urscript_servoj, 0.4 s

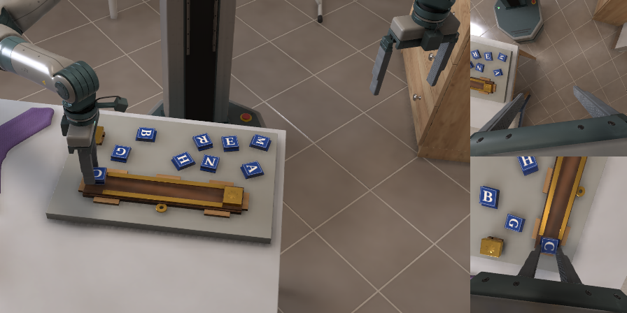R joints 53 58 -49 103 70 -99 140, 587 -429 78, 6 -1 -100, 96 -26 6, 40. L joints 108 34 -95 76 -77 99 -138, 699 256 319, 0 0 -100, 0 100 0, 128. Torso joints 676. Base. Camera 1513 -417 1133, -63 23 -74, 28 96 6
servoj([0.9230, 1.0209, -0.8553, 1.7914, 1.2302, -1.7270, 2.4460]) # right
rq_move(176) # right
servoj([1.8833, 0.5978, -1.6582, 1.3202, -1.3439, 1.7193, -2.4122]) # left
rq_move(0) # left
set_torso([0.676])
set_base([0.000, 0.000, 0.0000])

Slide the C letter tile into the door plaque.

servoj([0.8939, 1.0411, -0.8454, 1.7934, 1.2146, -1.7102, 2.5317]) # right
rq_move(196) # right
set_base([0.000, 0.000, 0.0002])
